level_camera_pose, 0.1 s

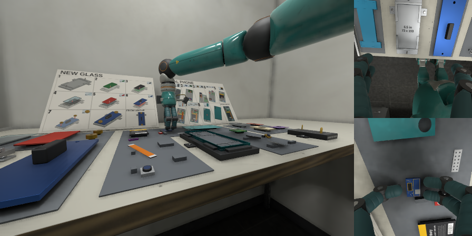R -33 83 469, 1 100 0, 26 -1 -97, 31, tips 0 -25 129, 12 23 130, -12 23 130. L -302 -125 85, 0 100 0, 93 0 36, 126, tips 0 75 145, 12 -74 147, -12 -74 147. Base. Camera 90, 0 8 100, 100 0 0
R492521367501600500526499403031t500500500i500500500m500500500 L425469271500600500593500536126t500500500i500500500m500500500 B500500500

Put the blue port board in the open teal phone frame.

R492522367501600500526500403031i500499500m500499500
